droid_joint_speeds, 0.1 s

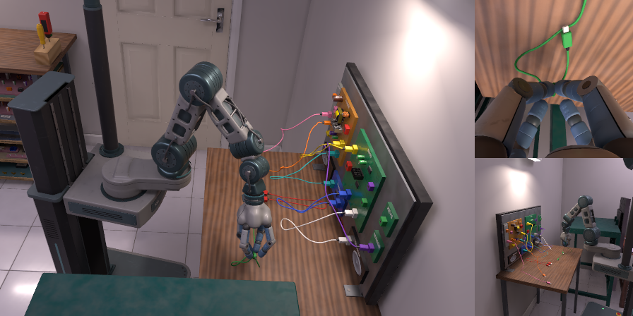R joints -13 23 10 136 20 20 3, 523 -126 88, 15 -35 -92, 91 -32 27, 17, tips 0 -11 158, 14 0 159, 0 26 158, -25 0 157. Torso joints 580. Base. Camera 528 -918 1068, -9 78 -62, 98 18 9

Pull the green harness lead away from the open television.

[0.10, 0.00, 0.28, -0.06, 0.01, -0.25, -0.02, 0.90, 0.000, 0.000, 0.000, 0.000, 0.000, 0.000, 0.000, 0.000, 0.000, 0.000, 0.000, 0.000, 0.000, 0.000, 0.000, 0.00]
